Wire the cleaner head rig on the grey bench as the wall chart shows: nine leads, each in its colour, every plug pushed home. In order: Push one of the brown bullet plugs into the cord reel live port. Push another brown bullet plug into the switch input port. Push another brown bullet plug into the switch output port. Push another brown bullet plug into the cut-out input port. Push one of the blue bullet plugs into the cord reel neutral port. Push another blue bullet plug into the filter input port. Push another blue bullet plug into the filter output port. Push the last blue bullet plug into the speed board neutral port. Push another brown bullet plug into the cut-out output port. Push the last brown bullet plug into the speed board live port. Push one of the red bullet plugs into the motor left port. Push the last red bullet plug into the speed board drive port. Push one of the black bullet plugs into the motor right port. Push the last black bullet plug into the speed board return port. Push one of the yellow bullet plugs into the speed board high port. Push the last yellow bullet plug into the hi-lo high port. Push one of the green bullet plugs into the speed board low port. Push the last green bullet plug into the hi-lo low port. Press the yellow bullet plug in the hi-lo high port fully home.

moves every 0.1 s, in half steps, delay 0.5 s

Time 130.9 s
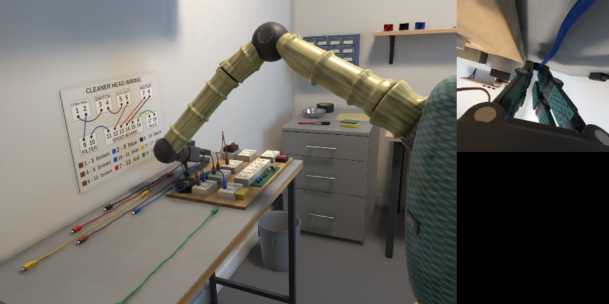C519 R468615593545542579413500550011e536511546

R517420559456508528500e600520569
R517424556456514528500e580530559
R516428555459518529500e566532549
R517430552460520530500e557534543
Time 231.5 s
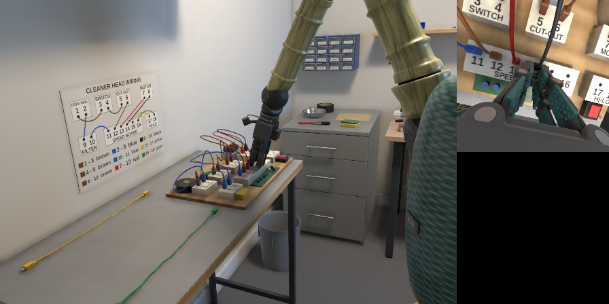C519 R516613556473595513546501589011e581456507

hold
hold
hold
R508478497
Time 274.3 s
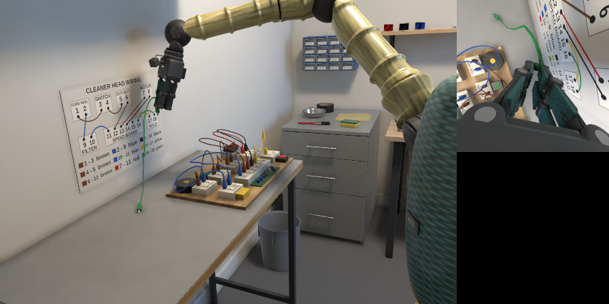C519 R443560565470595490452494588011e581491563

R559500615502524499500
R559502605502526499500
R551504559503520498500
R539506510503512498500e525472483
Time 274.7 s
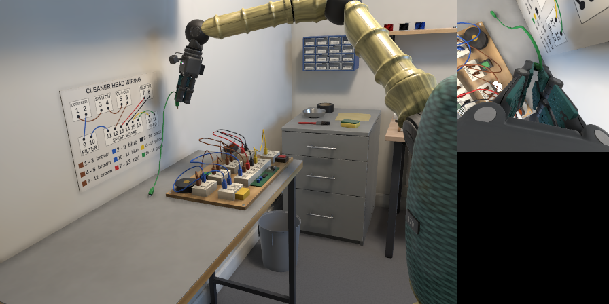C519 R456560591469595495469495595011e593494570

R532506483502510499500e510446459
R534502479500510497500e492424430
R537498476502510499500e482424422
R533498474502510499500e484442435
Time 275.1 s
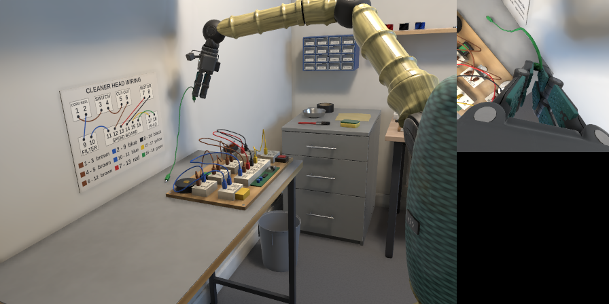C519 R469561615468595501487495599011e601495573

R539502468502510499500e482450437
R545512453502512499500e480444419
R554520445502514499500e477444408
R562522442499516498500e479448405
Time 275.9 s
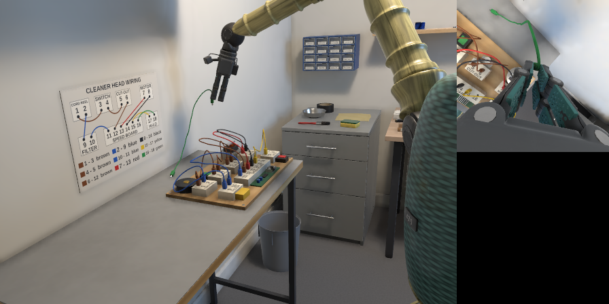C519 R486565606469595507504493600011e598464537

R591538404500526497500e468474364
R582558415499526498500e466488392
R552584446498524497500
R523600474498520497500
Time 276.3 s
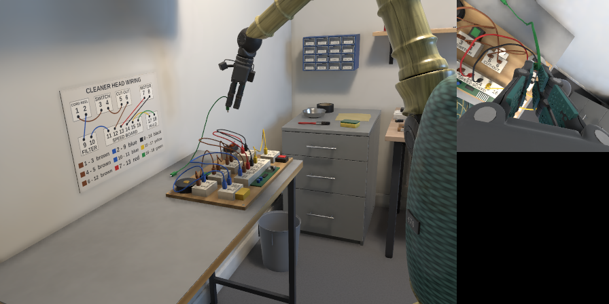C519 R503572591470595512518494598011e595452511

R506596491499512498500
R499580496500506500500
R500558497
R500542497500502500500
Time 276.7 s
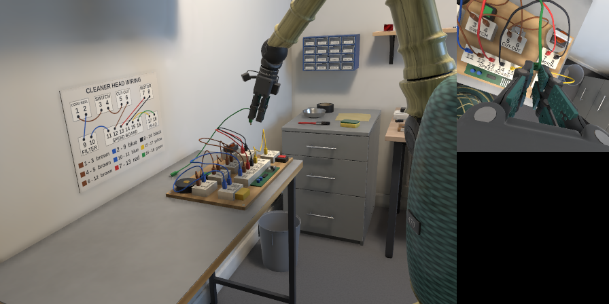C519 R521583572473595517537494593011e589449489

R500524497
hold
hold
hold
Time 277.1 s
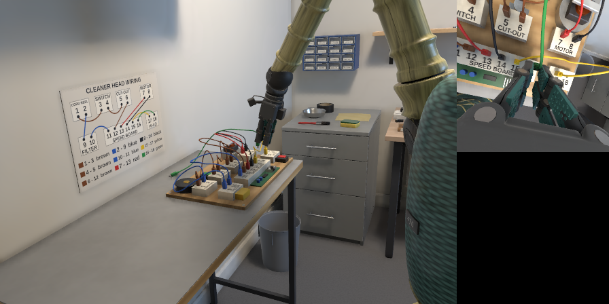C519 R523602570476595519545494589011e581453500

hold
hold
R500498500
hold
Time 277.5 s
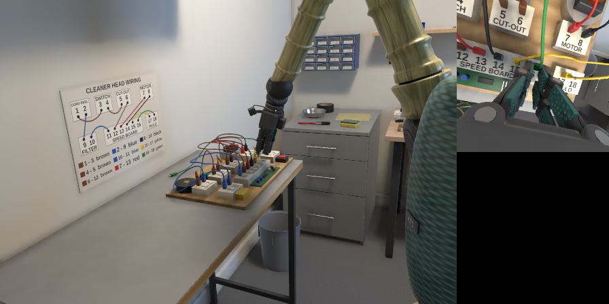C519 R523607570476595519545494589011e580454502

hold
hold
R500498500
hold
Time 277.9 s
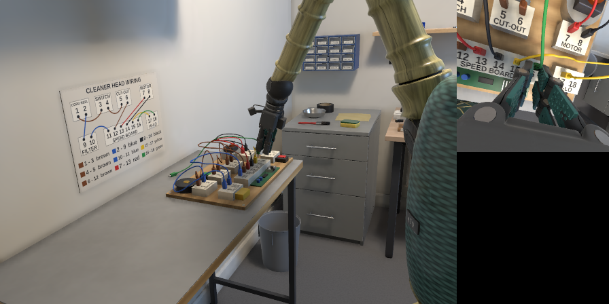C519 R523606570476595519545494589011e580454502

hold
R502512499497500502500
R503522498495500503500
R503520500
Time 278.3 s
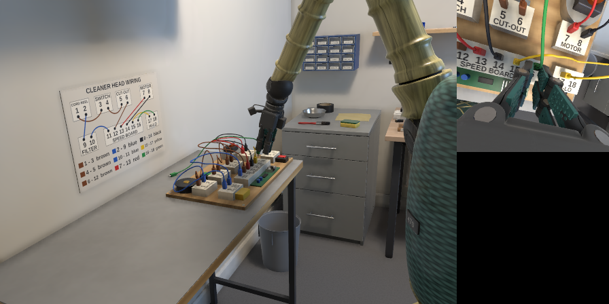C519 R523606570476595519545494589011e580454503

R500514500498500501500
R500514497
R500518497
R499522498
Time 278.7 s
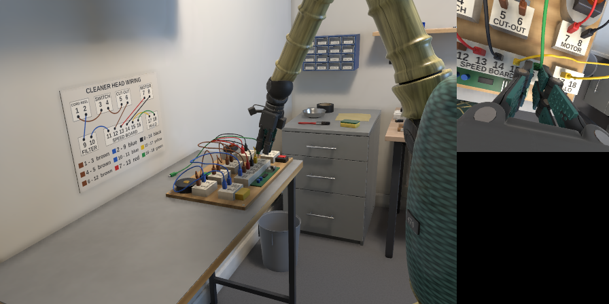C519 R523608570475595517545496589011e582455507

R499522498
R499518498
hold
hold
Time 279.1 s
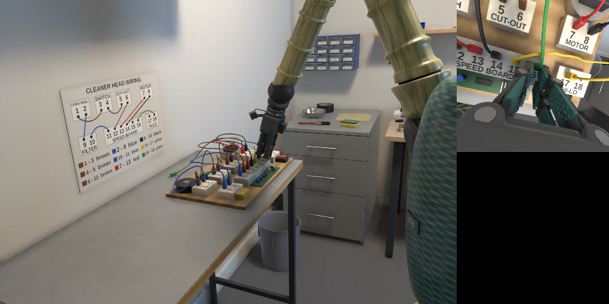C519 R523611570474595517545497589011e582456511

R500506500
R500498500
R500496500
hold
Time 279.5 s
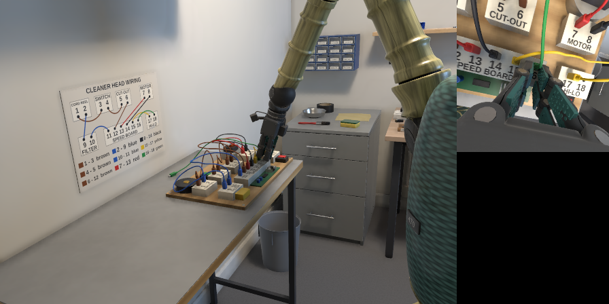C519 R523613570473595517545497589011e583457513

hold
R502498499500500500514
R500500500500500500510
hold
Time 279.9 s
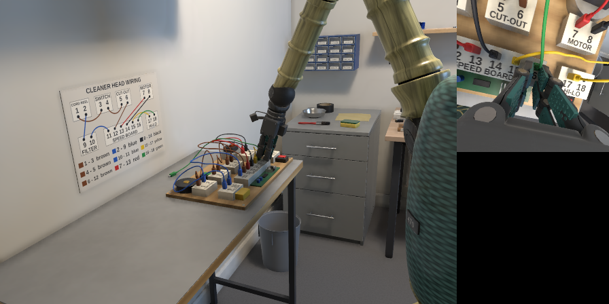C519 R523613570474595516545497589011e582457511

hold
hold
hold
hold
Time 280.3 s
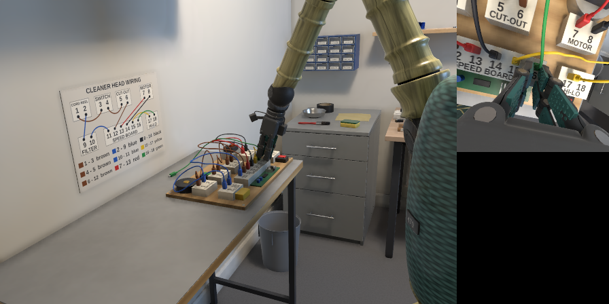C519 R523613570474595516545497589016e581457512

R508478494
R515452490500500500509
R518424487500502500500e520470417
R516408488498506494500e507472392
R508406490491518484500e467488377
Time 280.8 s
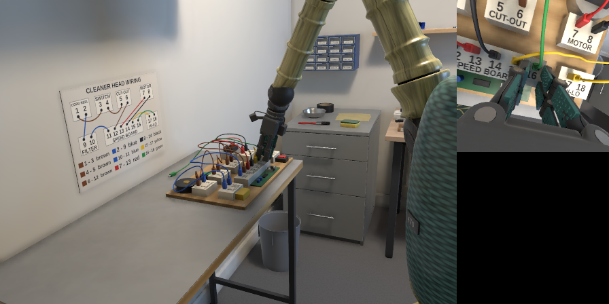C519 R523613570474595516545497589021e581457512

R500414493483532475500e421510374
R492422496477538470500
R489432498474540470500
R487436499473540472500
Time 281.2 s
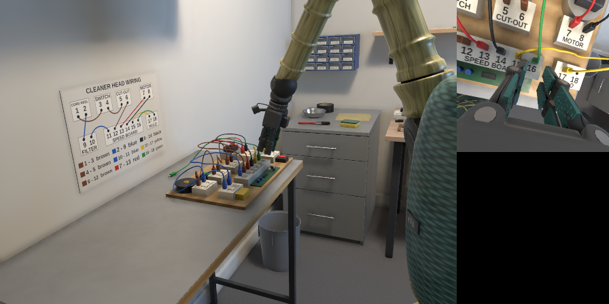C519 R526600568475595516546497589030e586451495

R486440500470538475500
R481448508468538476500
R478462521468540479500
R468478535466540483500
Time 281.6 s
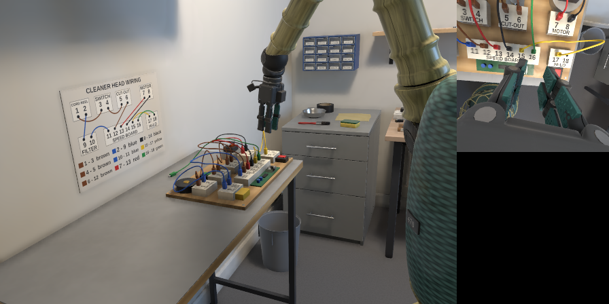C519 R526582567495600506566498575030e569455474

R461490545464538486500
R461498552462538488500
R460498555464540491500e481546626
R455498558471546496500e494542614
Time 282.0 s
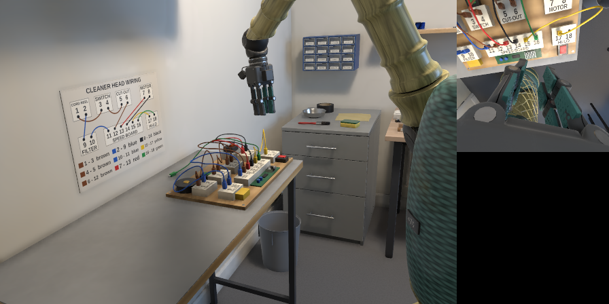C519 R523569568512598483585499553030e557461479

R454498559479550498500
R452500561488552501500
R450502562496552501500
R454502557498550501500
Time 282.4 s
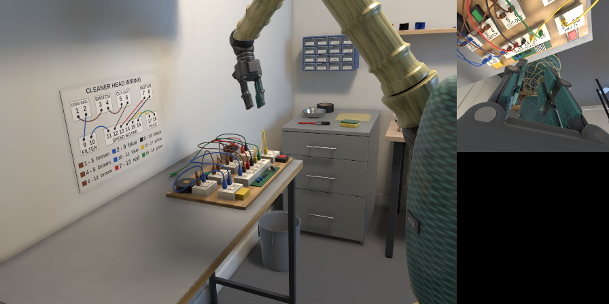C519 R514566577513588454596500527030e550470504

R460504550500546503500
R467506543501538502500e491516519
R473510531501530502500e488516511
R478512521501524502500
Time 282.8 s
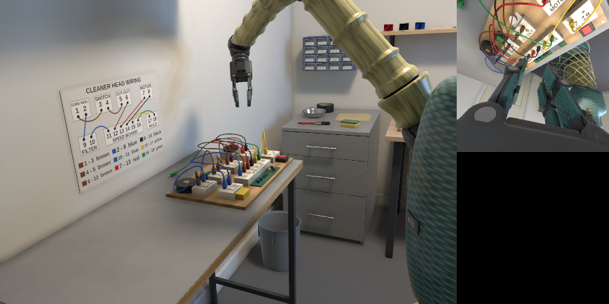C519 R503566592492581442599499485030e548478520

R486510515501518502500
R494504509
hold
hold
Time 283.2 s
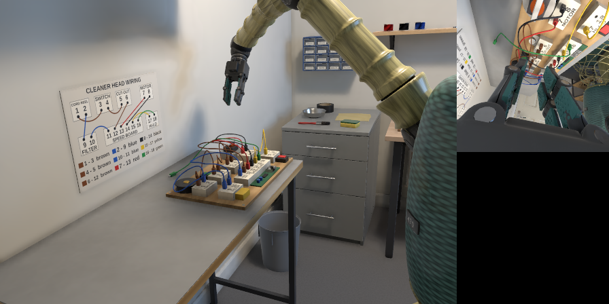C519 R496567601477581446592499460030e546482524

hold
hold
hold
R484500487497502502500
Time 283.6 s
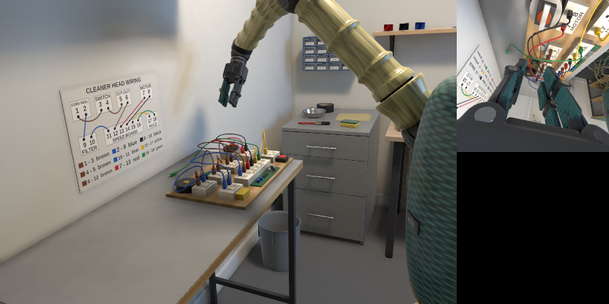C519 R493569604471581449587500451030e546483525

R463502475491504504500
R443506464487506506500
R430508456485508510500e487508499
R424508451482510513500e486510498
R420508449482510513500e488510501
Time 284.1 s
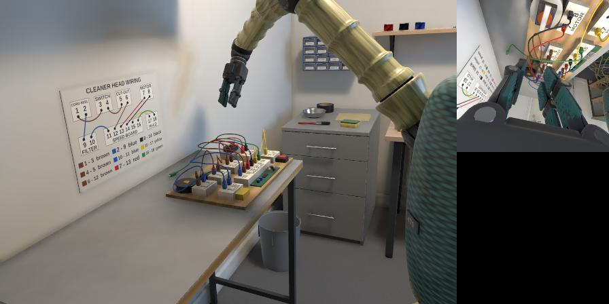C519 R492569603470580448587500450030e546483525

R419512447482508513500e488512504
R419514447480508514500e486514505
R420524449482510515500e486518508
R424536451482510515500e485522510
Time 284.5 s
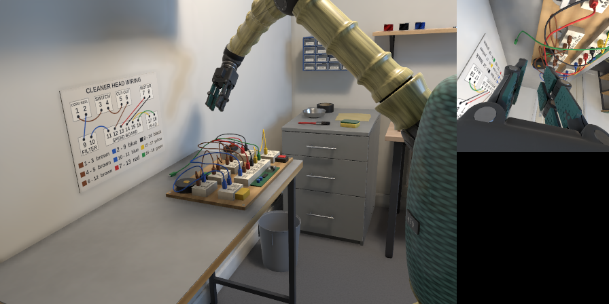C519 R477570594462572441584500446030e543485525

R433552457482510515500e484530519
R440566464482510515500e481538525
R453582472483510514500e481546535
R468592479483508514500e484552543
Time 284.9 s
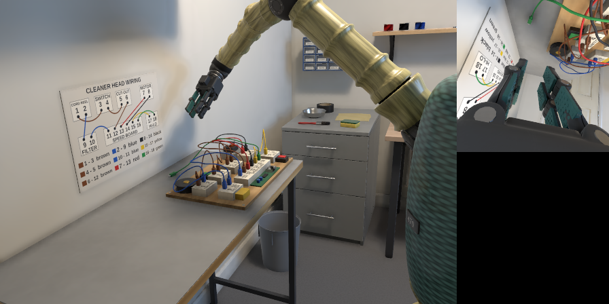C519 R459574583452559435580500441030e540488526

R484596487486506515500e483558546
R494594495490504510500e484562543
R495584493495502506500e483556531
R494568492e482544520
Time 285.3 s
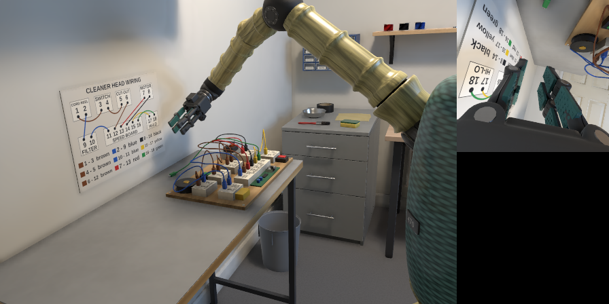C519 R445588574442544431576500435030e536497531

R493548490e485530510
R494534492500502500500e488522504
R498518494
R500504497500500500500
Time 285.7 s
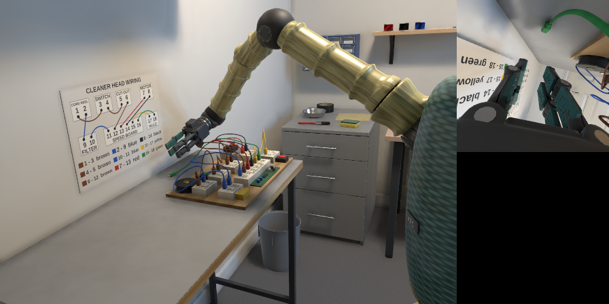C519 R442609572437533429575500434030e532510540

hold
R500498497
hold
hold
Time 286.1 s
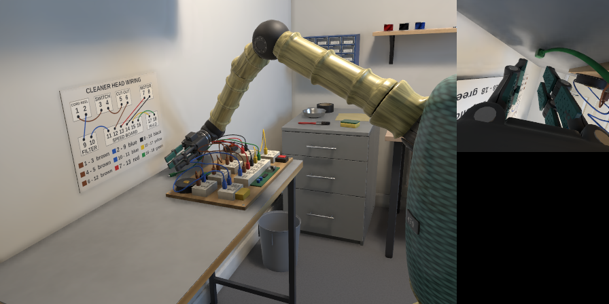C519 R441617571437533430574500433030e529515541

hold
R499502498503506498493
R500508497505514494500
R499510496507516493500
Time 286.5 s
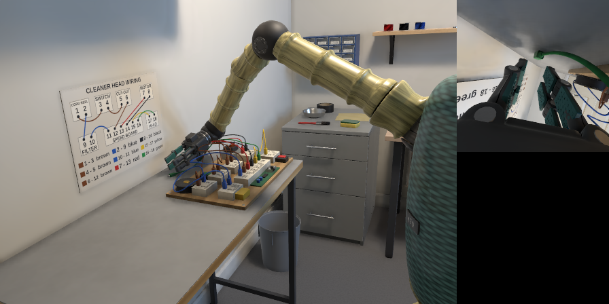C519 R441617571437533430574500433030e529515541

R500512497507514493500
R500516497505510497500
R500518497503506498500
R500512500
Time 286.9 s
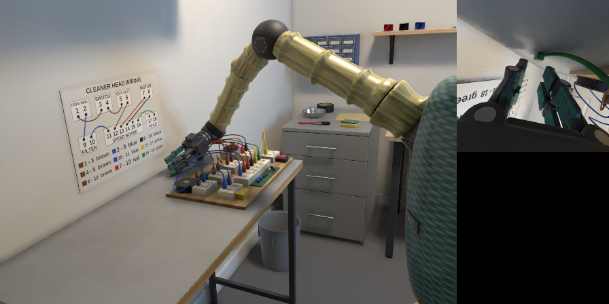C519 R441618571434535434571500430023e529513539

hold
hold
R493500493
R485498486e490500485
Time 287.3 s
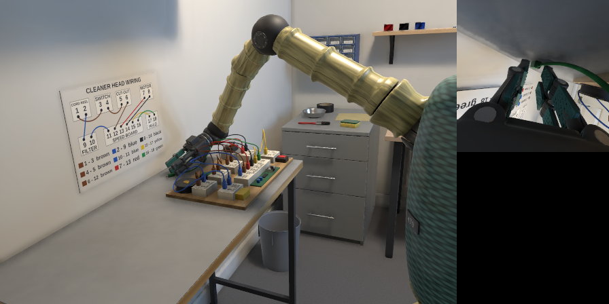C519 R441621570430540440565500424023e529511537

R486502488
R497504495
hold
hold
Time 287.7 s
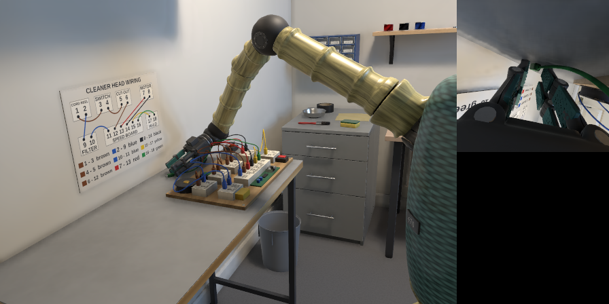C519 R441621570430540441565500424023e528511537

R500504500500500500477
hold
hold
hold
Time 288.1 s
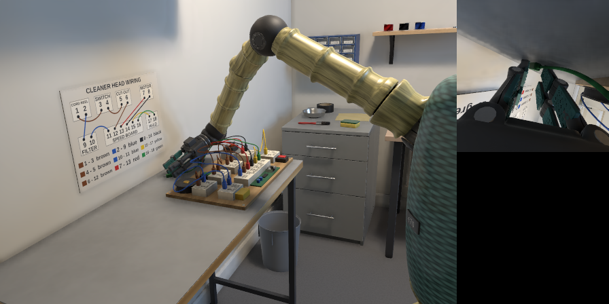C519 R439621569430540441565500424023e527511535

hold
hold
hold
R500480500504500495500
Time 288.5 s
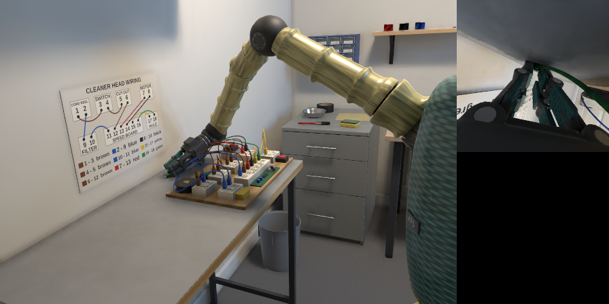C519 R439621569430540440565500424011e527511535

R499454498509500489500
R501424494516500484500e500442434
R504404495519500479500e500432412
R508390497524500471500e500430395
R512382499529496465500e496438383
R515384497532486465500e492458395
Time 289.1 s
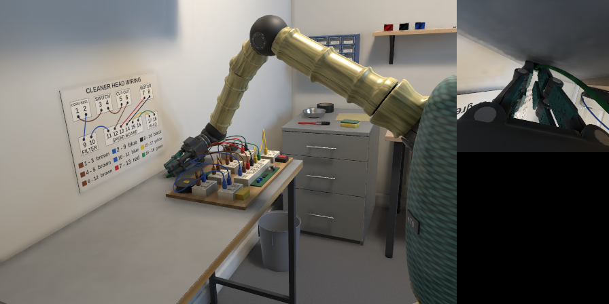C519 R439619569431543441565500424011e528507532

R519394496531474468500e491478418
R528410498529466472500e492488440
R537424501529462475500e495490455
R549434504530460476500e500488458
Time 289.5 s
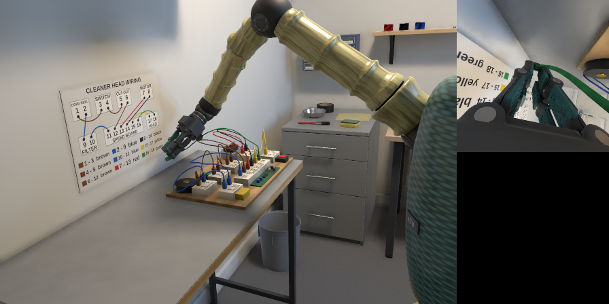C519 R440594569444566451566500425011e528493510

R562442508531458478500e503484456
R574462511532460483500e506482449
R584482515533460484500e509482440
R591496514535458487500e512480433
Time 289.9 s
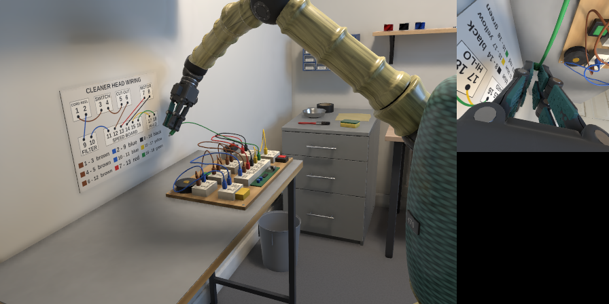C519 R445576568467585458579501439011e527488495

R595500517536458489500e515476428
R597504520538460491500e520476427
R598508521537460494500e528474429
R600508520538460498500e538468432
